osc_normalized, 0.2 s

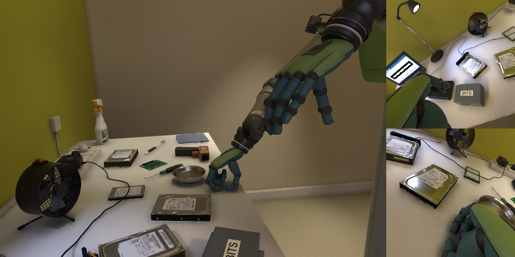R 609 -68 -4, 7 26 -96, 97 -25 0, 4, tips 18 33 106, 18 62 108, 6 43 74, -10 40 66, -21 39 60. L 586 227 268, 0 0 -100, -100 0 0, 96, tips 15 12 123, 21 -106 124, 4 -106 125, -13 -107 122, -28 -104 102. Camera 878 607 373, -25 -94 -24, -96 27 -4

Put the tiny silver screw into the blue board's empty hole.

[0.000, -0.002, 0.001, -0.001, 0.001, 0.094, 0.88, -0.001, -0.009, 0.001, 0.000, 0.000, 0.000, 0.000, 0.000, 0.000, 0.000, 0.000, 0.000, 0.000, 0.000, 0.000, 0.000, 0.000, 0.000, 0.000, 0.000, 0.000, -1.00, 0.000, 0.000, 0.000, 0.000, 0.000, 0.000, 0.000, 0.000, 0.000, 0.000, 0.000, 0.000, 0.000, 0.000, 0.000]
